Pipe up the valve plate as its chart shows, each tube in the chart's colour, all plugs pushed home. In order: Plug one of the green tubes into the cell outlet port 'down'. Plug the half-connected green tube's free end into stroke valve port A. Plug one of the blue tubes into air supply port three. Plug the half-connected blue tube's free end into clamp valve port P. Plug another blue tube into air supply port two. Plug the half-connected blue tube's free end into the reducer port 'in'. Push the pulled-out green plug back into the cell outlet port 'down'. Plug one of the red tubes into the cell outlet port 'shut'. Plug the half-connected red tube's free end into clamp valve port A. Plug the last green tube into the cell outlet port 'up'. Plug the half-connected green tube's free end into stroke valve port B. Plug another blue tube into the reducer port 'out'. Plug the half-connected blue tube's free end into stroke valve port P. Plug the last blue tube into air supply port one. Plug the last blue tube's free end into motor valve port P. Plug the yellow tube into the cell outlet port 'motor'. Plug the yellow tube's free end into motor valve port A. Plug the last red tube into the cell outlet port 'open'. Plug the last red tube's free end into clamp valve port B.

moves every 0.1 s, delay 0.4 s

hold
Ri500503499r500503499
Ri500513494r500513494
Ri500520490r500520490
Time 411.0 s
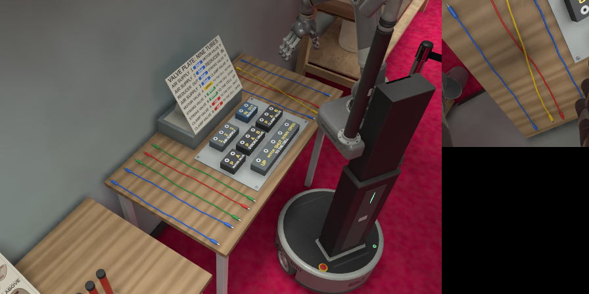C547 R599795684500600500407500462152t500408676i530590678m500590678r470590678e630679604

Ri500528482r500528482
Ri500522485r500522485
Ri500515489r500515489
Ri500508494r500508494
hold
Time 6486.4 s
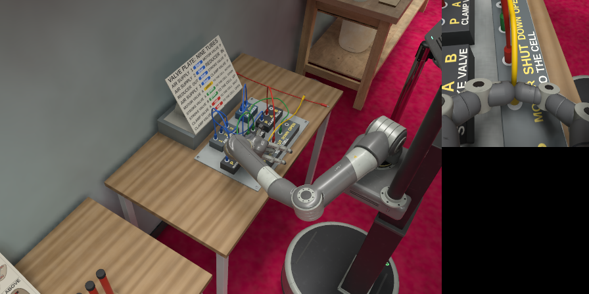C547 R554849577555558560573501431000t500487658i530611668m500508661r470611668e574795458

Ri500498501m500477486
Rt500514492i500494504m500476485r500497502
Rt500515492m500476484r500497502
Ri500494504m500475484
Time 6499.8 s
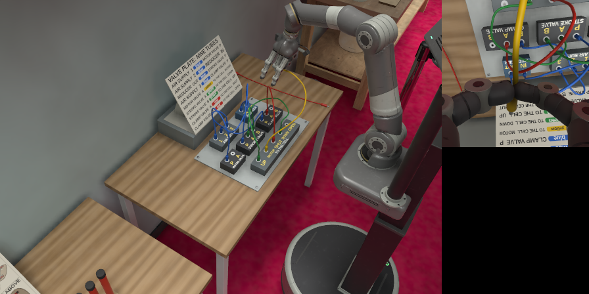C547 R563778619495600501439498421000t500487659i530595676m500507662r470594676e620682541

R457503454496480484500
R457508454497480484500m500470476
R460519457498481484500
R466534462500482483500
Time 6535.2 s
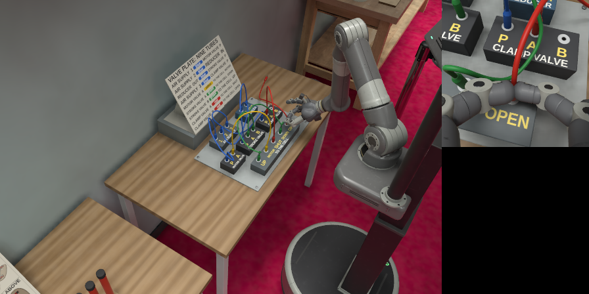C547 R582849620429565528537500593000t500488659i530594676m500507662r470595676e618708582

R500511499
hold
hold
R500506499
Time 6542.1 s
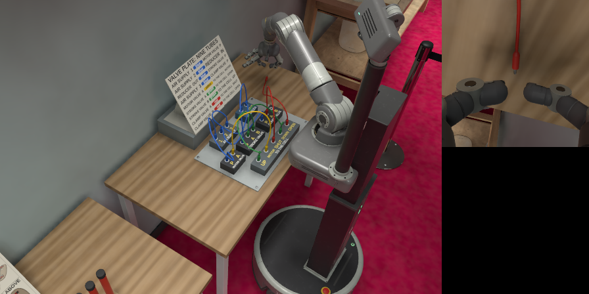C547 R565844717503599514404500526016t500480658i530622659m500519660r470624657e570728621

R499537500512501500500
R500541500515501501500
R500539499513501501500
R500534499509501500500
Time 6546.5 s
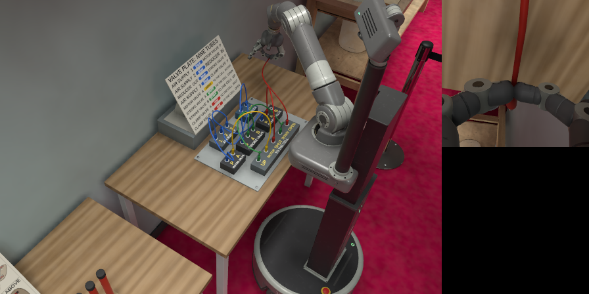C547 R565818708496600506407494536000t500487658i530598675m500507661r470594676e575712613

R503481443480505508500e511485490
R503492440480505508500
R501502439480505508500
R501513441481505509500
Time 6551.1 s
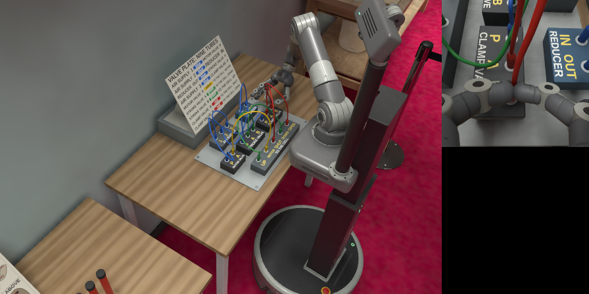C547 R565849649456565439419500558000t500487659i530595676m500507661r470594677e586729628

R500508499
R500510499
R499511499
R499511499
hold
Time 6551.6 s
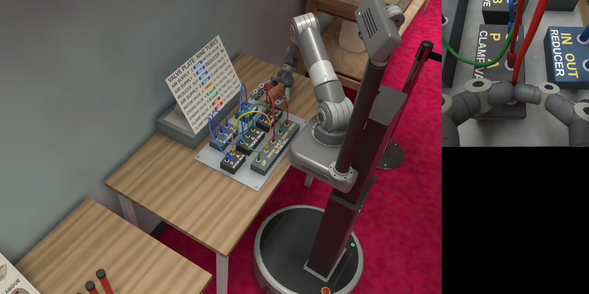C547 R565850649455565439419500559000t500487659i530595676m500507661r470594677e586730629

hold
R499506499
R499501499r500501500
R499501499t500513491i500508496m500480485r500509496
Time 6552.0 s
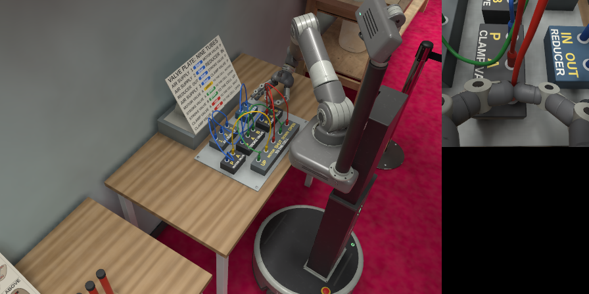C547 R565850649455565439419500559000t500487658i530595676m500507660r470594677e586730629

R499501499t500502497i500519490m500497495r500520489
Rt500493500i500522487m500510499r500523486
Rt500492500m500512499
Rt500492500i500508494m500512500r500514489
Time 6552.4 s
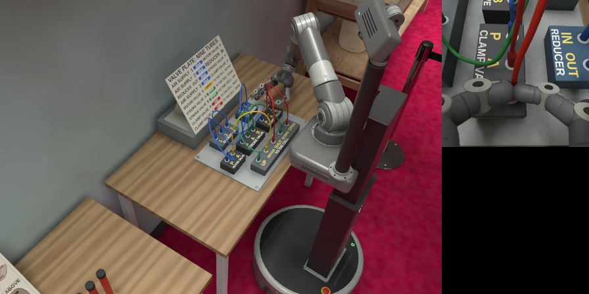C547 R565850649456565439419500558000t500487659i530596676m500507661r470596676e586730628

Rt500493500i500506495m500506501
Rt500496500m500501501
Rt500499500i500505496
Rt500501500i500505496m500499500
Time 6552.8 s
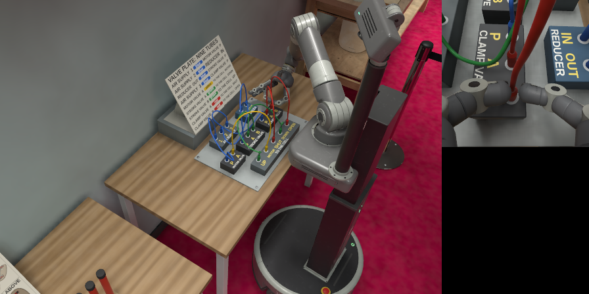C547 R565850649456565439419500558014t500481658i530615665m500518659r470619662e586730629

Rt500502500
Ri500505495
Ri500503497
hold
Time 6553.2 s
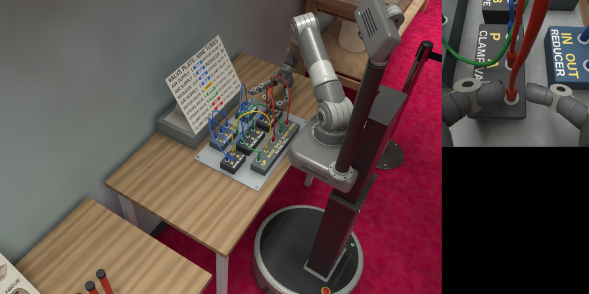C547 R564850649456565439419500558018t500478658i530620661m500519660r470624657e586730629

hold
hold
hold
R505491506
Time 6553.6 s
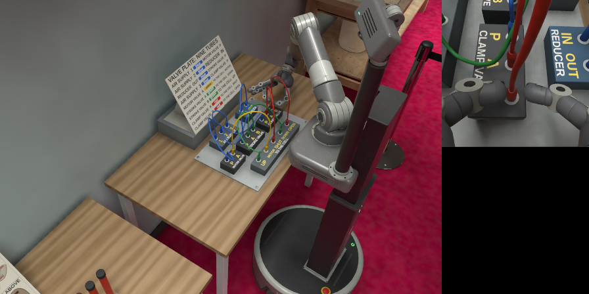C547 R565850649456565439419500558017t500479658i530624657m500519660r470624657e586730628

R510481514t500495500m500504500
R516474523t500487501m500513500
R521471527499501501500t500482505m500521508
R524468528496502503500t500483508m500518509
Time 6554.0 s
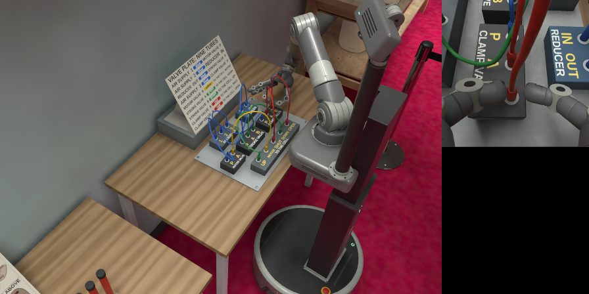C547 R565849650456565439419500558016t500479658i530624657m500519660r470624657e587729628

R526466526492505505500
R528464520490509508500e535509508
R530463513489512509500
R531462508490514510500
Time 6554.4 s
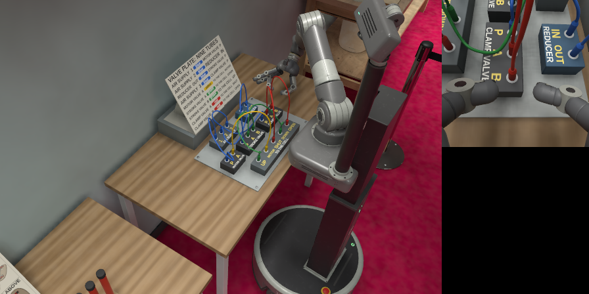C547 R574836661454564438420499560049t500465662i530624657m500537666r470624657e595728630

R530462507491514510500
R527467505492512509500
R521472505493509507500t500499500
R515479503495506505500
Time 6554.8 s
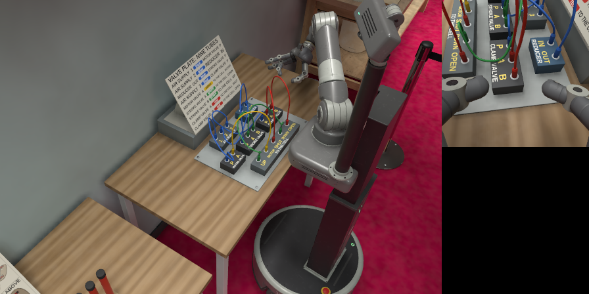C547 R587819668436548440431499572059t500458667i530624657m500540669r470624657e612728631

R511485502497504504500
R506493501
hold
hold
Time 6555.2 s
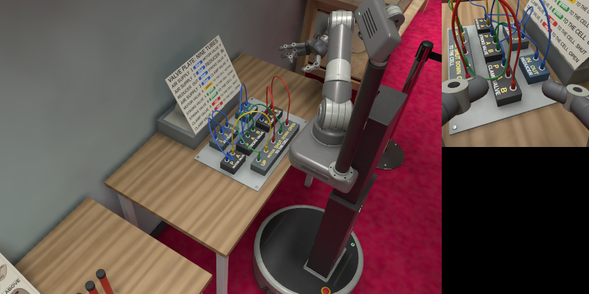C547 R596806670424536446442500582059t500458667i530624657m500540669r470624657e624726629

hold
hold
hold
hold
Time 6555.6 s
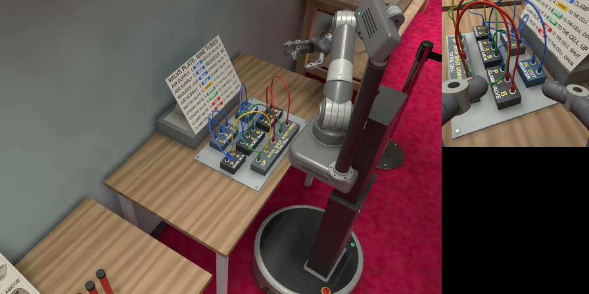C547 R598804671422534447444500583060t500457667i530624657m500540669r470624657e627726628

hold
hold
hold
hold
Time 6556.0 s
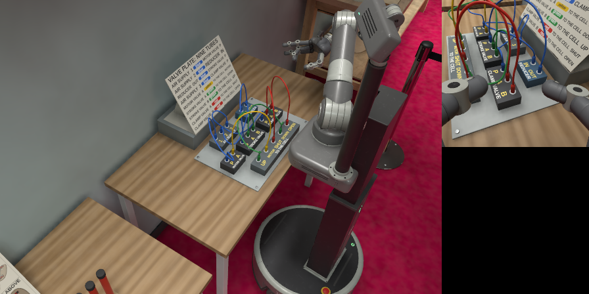C547 R598804671422534447444500583060t500457667i530624657m500540669r470624657e627726628

hold
hold
hold
hold
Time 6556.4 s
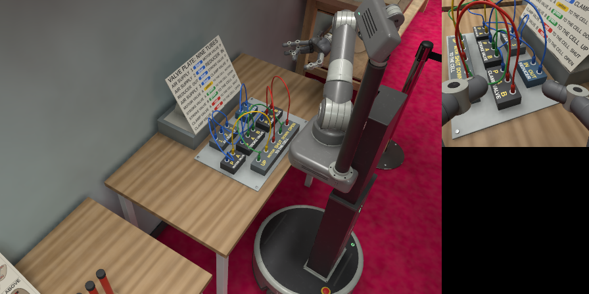C547 R598804671422534447444500583060t500457667i530624657m500540669r470624657e627726628

done
